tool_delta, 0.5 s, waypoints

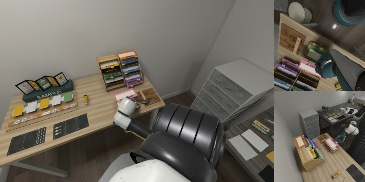R -63 599 468, -21 26 94, 8 97 -25, 0, tips 15 40 124, 24 52 125, 6 53 124, -10 42 57, -22 41 52. Base. Head -55 48. Camera 710, 0 74 67, 100 0 0

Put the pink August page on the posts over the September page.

R505511481501500499500t502512496i498495498m500496498r500501499l500500500 B500500500
